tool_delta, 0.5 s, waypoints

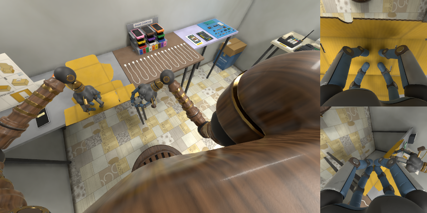R -170 615 368, -74 64 -20, -62 -54 57, 12, tips 0 -16 179, 15 0 179, 0 15 179, -15 0 179. L -454 658 380, 0 100 0, -26 0 -97, 45, tips 0 33 177, 31 0 177, 0 -32 177, -31 0 177. Base. Head -26 61. Camera 1497, 0 87 49, 100 0 0

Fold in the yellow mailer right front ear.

R499501501500500500501t500500500i500500500m500500500r500500500 L499500510501500500505t500504503i503500502m500497502r496500502 B500500500
